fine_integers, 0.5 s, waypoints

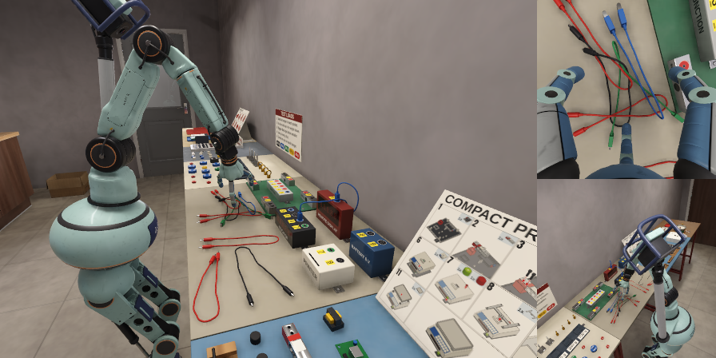R 391 8 91, 16 37 -91, 70 -69 -16, 128, tips 0 -72 147, 62 36 147, -62 36 147. Base. Camera 242 -1034 499, 25 91 -33, 96 -27 -1
39141,843,9149,-26156,-10434,-4178,12754,0,-7182,14714,6189,3587,14688,-6223,3614,14719,0,0,0

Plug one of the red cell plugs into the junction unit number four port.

33398,-8954,11579,-26468,-16368,-3676,9516,0,-5987,14719,4345,2491,14677,-4576,2678,14708,-10,-3,0
